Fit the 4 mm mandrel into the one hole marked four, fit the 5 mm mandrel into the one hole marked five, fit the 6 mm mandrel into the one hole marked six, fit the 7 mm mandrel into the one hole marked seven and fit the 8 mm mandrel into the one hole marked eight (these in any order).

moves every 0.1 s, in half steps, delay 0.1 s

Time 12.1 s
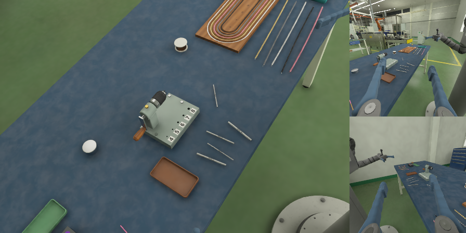C556 R598672418419507442442491581124e702708405 L511674287514507599597519485124e581686203

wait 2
L499496506502500500500
L498492514506500499500e495502503
L496484526511500498500e491504505
L494476538514500498500e487506508
L492468549519500497500e482508511
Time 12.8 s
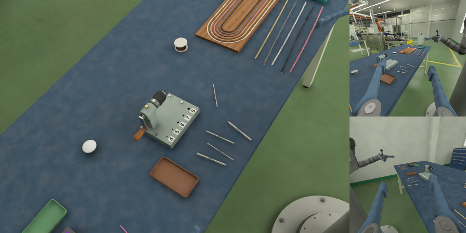C556 R598672418419507442442490581124e702708405 L510673289514505599597519486124e581686204

L489458559523500494500e477510515
L487450567528500490500e473512516
L486442575532498487500e469514519
L483434582535498481500e466514521
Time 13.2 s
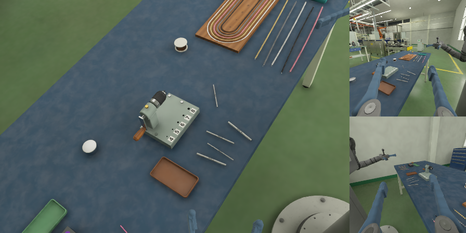C556 R598672418419507442442490581124e702708405 L509667297514493599598518487124e577687206

L480430588538496476500e464514525
L477426592539496468500e459514526
L473426593539496460500e457514530
L469430594538496453500e455514531
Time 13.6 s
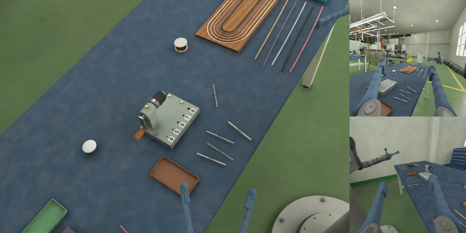C556 R598672418419507442442490581124e702708405 L506657310511473596599509491124e571689209

L466438600533498444500e450512533
L461452603528498436500e448510534
L463470610522500426500e448506536
L463496618513502419500e446504536
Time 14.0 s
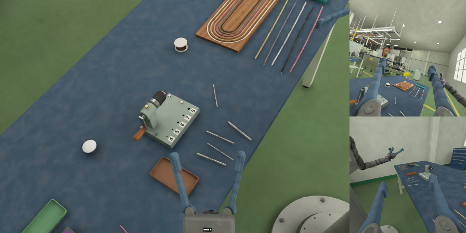C556 R598672418419507442442490581124e702708405 L501647325501454589598485491124e563691214

L472524627503506413500e444500536
L485556635492508408500e444496536
L504588640479512404500e444492534
L530622642465516403500e444488534
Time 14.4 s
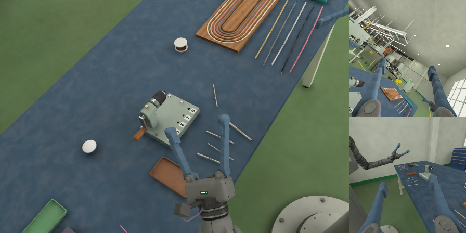C556 R598672418419507442442490581124e702708405 L496647344483452586583445486124e554691220

L561652637452522403500e442482531
L594676626442526408500e440478531
L623694608430528416500e438476533
L641702585422530427500e437474539
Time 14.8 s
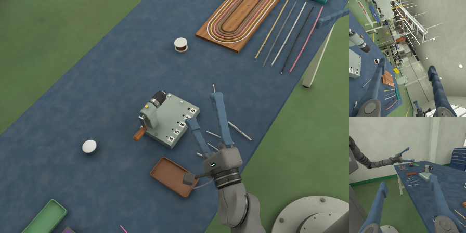C556 R598672418419507442442490581124e702708405 L502667365474481595544410494124e546690225

L643698559418532445500e432472548
L628684538415532464500
L598662521417530485500
L561634514422528504500
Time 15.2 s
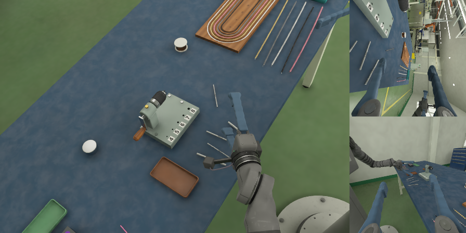C556 R598672418419507442442490581124e702708405 L522697377490526596514405527124e538687232

L527606506430526517500e422460583
L499584504437526527500e424456585
L480566499442524533500e428450584
L463558492444522536500e437450581
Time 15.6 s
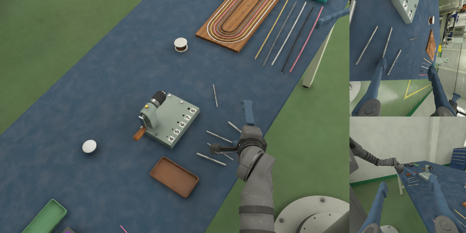C556 R598672418419507442442490581124e702708405 L529714379500559581523422557123e526683244

L451556488448520536500e445452576
L432550481451518541500e453450568
L415544474455518543500e461450557
L407536473459518544500e466450547
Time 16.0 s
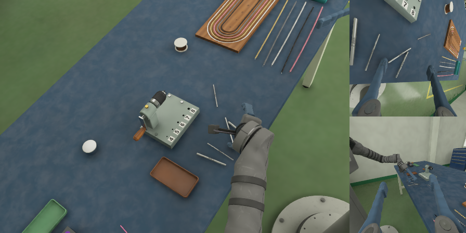C556 R598672418419507442442490581124e703708405 L527719379497580560541446573118e516674257

L409524474463518543500e471452540
L417512477468518535500e475454532
L436498480473516530500e479456531
L444488481476512527500e482458527
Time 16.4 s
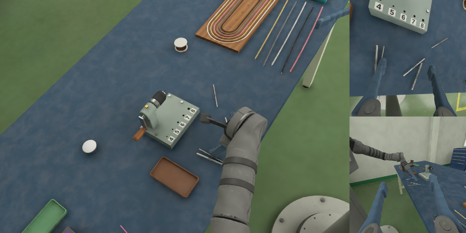C556 R597672418419507442442490581124e702708405 L513724374480589540557477579124e510665266

L452484482478510525500e484462526
L458484485480506521500e486466524
L466486487483504516500
L475488490488502512500
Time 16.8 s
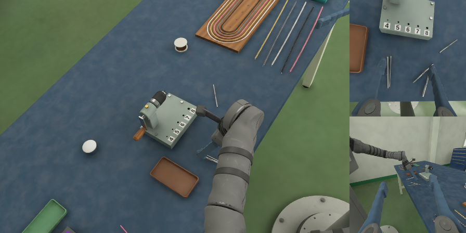C556 R598672418419507442442490581124e702708405 L506722371472591532562492578124e508660269

L485490494493502507500
hold
L496498499
hold
